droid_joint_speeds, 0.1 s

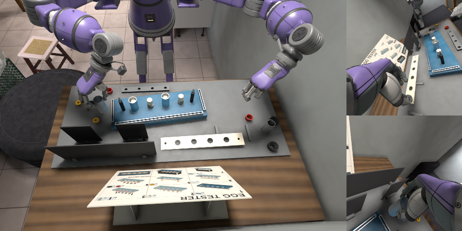R joints 132 33 -102 94 69 -104 117, 577 -188 206, 0 -1 -100, 50 -86 1, 29, tips 15 24 125, 24 67 125, 6 68 126, -10 42 59. L joints 124 56 -85 54 119 -81 -60, 592 376 234, 0 0 -100, -52 85 0, 34, tips 15 -22 125, 23 -72 126, 6 -71 125, -10 -40 66. Torso joints 410. Base. Camera 989 58 797, -49 4 -87, 6 100 1

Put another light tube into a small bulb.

[0.11, -0.16, 0.09, 0.47, 0.05, 0.22, -0.30, 0.85, 0.000, 0.000, 0.000, 0.000, 0.000, 0.000, 0.000, 0.000, 0.000, 0.000, 0.000, 0.000, -0.03, -0.01, -0.01, -0.02, 0.01, 0.02, -0.02, 0.65, 0.000, 0.000, 0.000, 0.000, 0.000, 0.000, 0.000, 0.000, 0.000, 0.000, 0.000, 0.000, 0.010, 0.000, 0.000, 0.00]
